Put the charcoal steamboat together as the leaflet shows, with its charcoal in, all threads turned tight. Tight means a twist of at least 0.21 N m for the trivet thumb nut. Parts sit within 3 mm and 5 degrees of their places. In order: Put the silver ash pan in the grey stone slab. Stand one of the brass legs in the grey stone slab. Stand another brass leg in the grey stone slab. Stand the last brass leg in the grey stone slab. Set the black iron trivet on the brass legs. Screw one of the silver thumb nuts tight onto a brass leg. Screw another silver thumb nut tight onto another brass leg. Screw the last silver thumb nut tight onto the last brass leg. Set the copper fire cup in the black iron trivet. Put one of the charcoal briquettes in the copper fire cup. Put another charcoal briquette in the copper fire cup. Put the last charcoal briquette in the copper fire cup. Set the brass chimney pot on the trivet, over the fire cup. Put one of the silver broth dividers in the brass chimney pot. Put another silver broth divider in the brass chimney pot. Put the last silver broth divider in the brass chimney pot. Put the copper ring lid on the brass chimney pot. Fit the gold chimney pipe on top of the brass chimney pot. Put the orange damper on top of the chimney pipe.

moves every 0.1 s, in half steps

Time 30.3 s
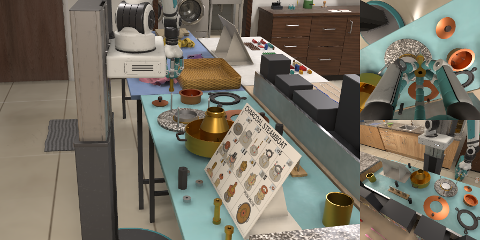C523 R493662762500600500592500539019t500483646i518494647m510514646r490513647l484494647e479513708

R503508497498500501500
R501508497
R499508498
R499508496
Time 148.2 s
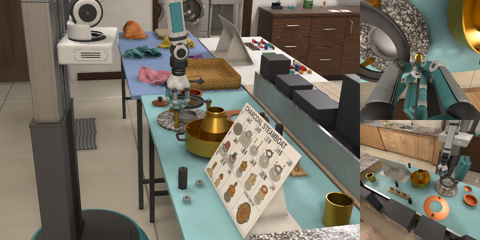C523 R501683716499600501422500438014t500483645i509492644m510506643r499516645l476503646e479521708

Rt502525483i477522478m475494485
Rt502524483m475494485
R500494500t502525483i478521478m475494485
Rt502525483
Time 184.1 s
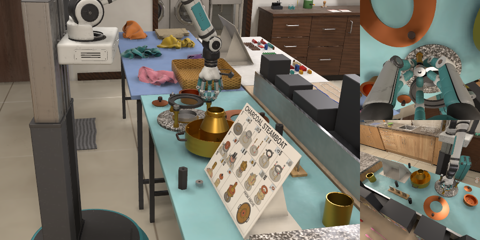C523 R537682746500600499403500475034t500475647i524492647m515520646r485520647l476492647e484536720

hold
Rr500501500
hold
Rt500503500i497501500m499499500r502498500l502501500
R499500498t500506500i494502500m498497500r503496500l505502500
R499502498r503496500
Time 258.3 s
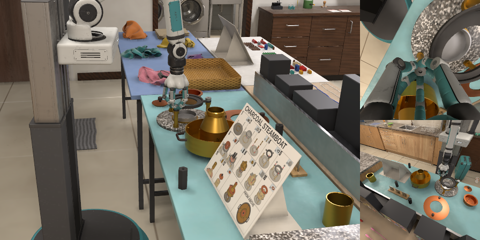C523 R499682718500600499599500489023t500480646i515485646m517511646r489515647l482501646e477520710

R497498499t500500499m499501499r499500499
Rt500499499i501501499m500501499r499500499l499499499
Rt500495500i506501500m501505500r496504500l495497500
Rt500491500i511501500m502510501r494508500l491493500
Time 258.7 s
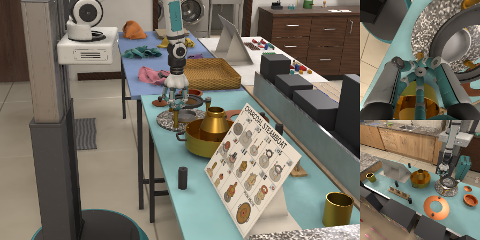C523 R499682718500600499599500489026t500479646i515485646m518512645r488516646l480501645e477520710

Rt500493501i513504500m500510501r495507500l492492501
Rt500497501i508504501m500506501r497504500l496494501
R497486499t500498501m500506502r499502500l498496501
R497466499t500496500i505501501m503509502r497504500l496497501
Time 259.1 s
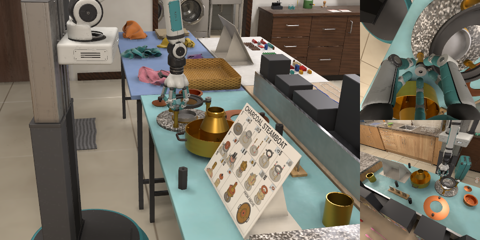C523 R499681718500600499599500488040t500472647i527490646m518522646r483523646l473493646e477520710

R501454513500498500500t500492500i507499500m504509501r495507500l492496500
R506452534500496500500t500490500i510498500m506509500r494509500l490496500
R511462567500494500500t500489500i511497500m506508499r493509500l489496500
R517476599500492500500t500488500i512497500m507509500r493510500l488496500
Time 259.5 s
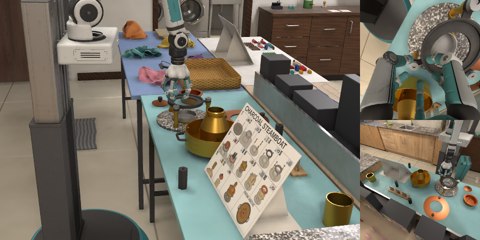C523 R501672725500600499600500491061t500461647i536488647m523532647r477531646l464488646e470513712

R522490621502492499500t500488500i512496500m507509500r493510500l488496500
R524498626t500488500i512496500m507510500r493510500l488496500
R522502625503498501500t500489500i511496500m507510500r493510500l489496500
R521506623t500489500i511496500m507510500r493510500l489496500
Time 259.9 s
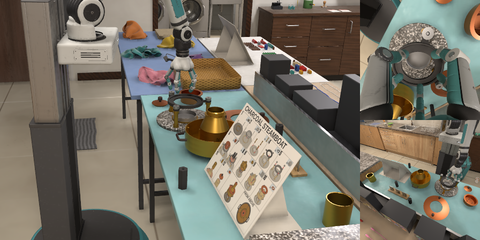C523 R506672752500600499600500495089t500447647i550484647m530543647r469542646l450484647e467518725

R521510623t500489500i511496500m508510500r493510500l488496500
R521512623502502499500t500489500i512496500m508510500r493510500l488496500
R522516625502504499500t500489500i512496500m507509500r493510500l488496500
R523520623502506499500
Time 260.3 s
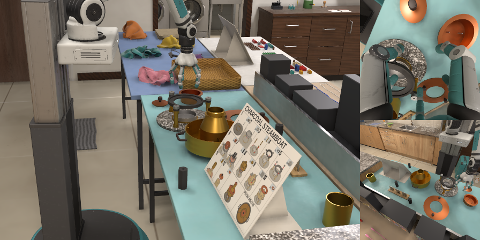C523 R511675779500600499600500493117t500434647i563479647m539554647r461554647l437479647e467529738

R522526621502506499500r497504500
R521532617502506499500
R517542599502508499500
R512554571
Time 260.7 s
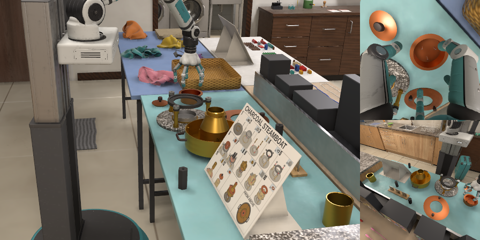C523 R515682804500600499599500488125t500430647i568478647m541557647r458557647l433478647e467547749

R507554538502504499500
R504544514
R501528502
hold
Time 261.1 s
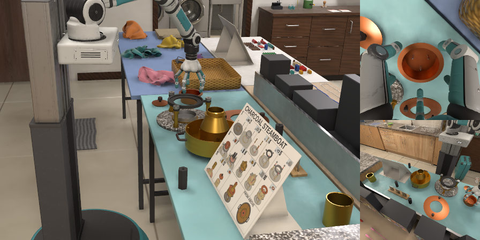C523 R517692809500600500599500486125t500430647i568478647m541557647r458557647l432478647e468559753

hold
hold
hold
hold
R500508496502502499500t500507500i497501500m498498500r502497500l503501500
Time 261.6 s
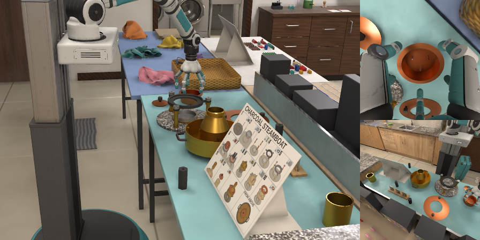C523 R517693809500600500599500487125t500430647i568478647m541557647r458557647l432478647e468559753

R502516495t500508500i496502500m497497500r503496500l504502500
R502520495500502500500
R500516496t500501500i496502500m498496500r503496500l504501500
R498510496i495501500m498496500r503496500l504501500
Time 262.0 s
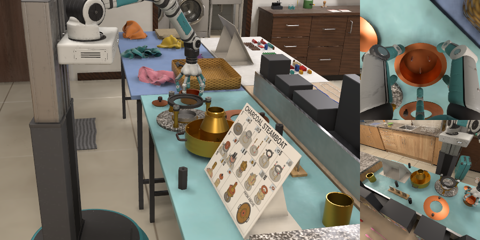C523 R517697809500600500599500485115t500437647i564480647m539554647r461554647l436480647e469563753

Rm498496500r503496500l505501500
Rt500501500i495501500m497496500r500501500l504501500
Rt500502500i495502500m497496500r499501500l499500500
Rt500503500i495502500m497496500l499500500
Rt500503500i495502500m497496500
Rt500503500i495502500m497496500
Rt500503500i495502500m497496500
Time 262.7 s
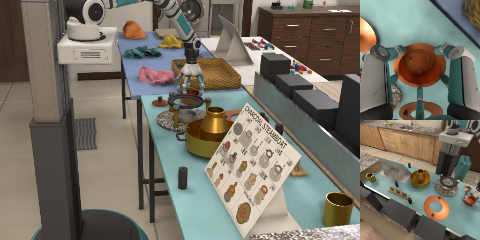C523 R517697809500600501599500485109t500439647i557481646m535550646r461553646l438480647e469563753

Rt500504500i500500501m500499500
hold
Rt500504500i501500500
Rt500505500
Rt500501500i499501500m500498500r501499500l501500500
Rt500505499i493503499m496493500r505493500l508502500
Rt500509499i486504499m492487499r509488500l514504500
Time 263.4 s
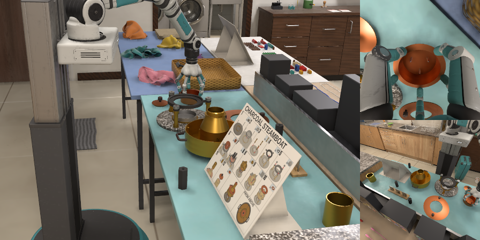C523 R517697809500600501599500485105t500442647i556482646m535550646r463551646l440481646e469563753

Rt500512498i483506498m489484498r511485499l518505499
hold
hold
R497482497
R497458493500498500500
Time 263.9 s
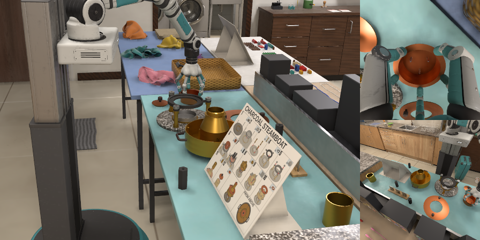C523 R517696809500600500599500485104t500442647i556481646m535549646r463551647l440481647e469562753

R498426484502484499500
R494406464502468499500
R491404437500458500500
R487414412498456501500
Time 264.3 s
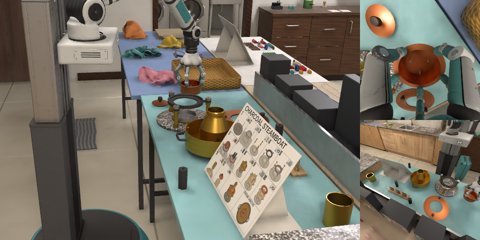C523 R516679801500600501600500505104t500442647i556481646m535549646r463551647l441481647e468543747

R487430397500456500500
R487440391500458500500
R485448385498460501500
R485454385498460501500
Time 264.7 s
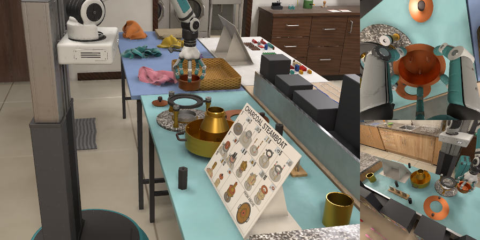C523 R514666779500600501593499535104t500442647i556481646m535549646r463551647l440481647e466524735

R484462383498462501500
R483468381497464499500
R485480385499466498500
R487494397500470500500
